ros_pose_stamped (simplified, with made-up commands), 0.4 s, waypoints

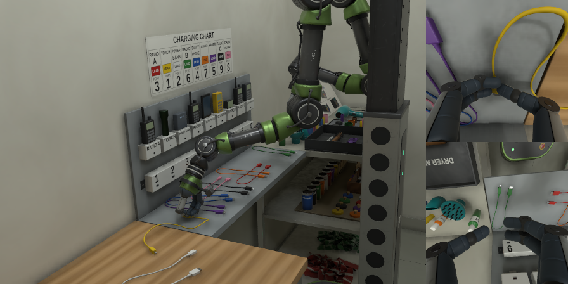R 335 -322 200, 23 1 -97, 0 100 1, 21, tips 0 -20 130, 12 18 131, -12 18 131. L 425 484 10, 17 0 -98, 10 100 2, 0, tips 0 8 128, 12 -2 127, -12 -15 136. Base. Camera -336 1610 646, 48 -83 -27, -87 -48 -6
right_pose: {position: {x: 0.3353, y: -0.3223, z: 0.2003}, orientation: {x: -0.001, y: 0.993, z: 0.003, w: 0.117}}
right_gripper: {position: 0.0213}
right_thumb: {thumb_x: 0.0000, thumb_y: -0.0201, thumb_z: 0.1300}
right_index: {index_x: 0.0115, index_y: 0.0181, index_z: 0.1307}
right_middle: {middle_x: -0.0115, middle_y: 0.0184, middle_z: 0.1310}
left_pose: {position: {x: 0.4254, y: 0.4836, z: 0.0097}, orientation: {x: 0.049, y: 0.995, z: 0.003, w: 0.088}}
left_gripper: {position: 0.0000}
left_thumb: {thumb_x: 0.0000, thumb_y: 0.0084, thumb_z: 0.1282}
left_index: {index_x: 0.0115, index_y: -0.0025, index_z: 0.1268}
left_middle: {middle_x: -0.0115, middle_y: -0.0149, middle_z: 0.1356}
base: {forward: 0.0000, left: 0.0000, turn_left: 0.000}

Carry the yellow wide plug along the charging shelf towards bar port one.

right_pose: {position: {x: 0.3358, y: -0.3221, z: 0.2003}, orientation: {x: -0.001, y: 0.993, z: 0.003, w: 0.116}}
right_thumb: {thumb_x: 0.0000, thumb_y: -0.0207, thumb_z: 0.1303}
right_index: {index_x: 0.0115, index_y: 0.0187, index_z: 0.1311}
right_middle: {middle_x: -0.0115, middle_y: 0.0187, middle_z: 0.1311}
left_pose: {position: {x: 0.4249, y: 0.4830, z: 0.0085}, orientation: {x: 0.048, y: 0.995, z: 0.002, w: 0.086}}
left_gripper: {position: 0.0214}
left_thumb: {thumb_x: 0.0000, thumb_y: 0.0199, thumb_z: 0.1287}
left_index: {index_x: 0.0115, index_y: -0.0169, index_z: 0.1288}
left_middle: {middle_x: -0.0115, middle_y: -0.0217, middle_z: 0.1321}
base: {forward: 0.0000, left: 0.0001, turn_left: 0.000}
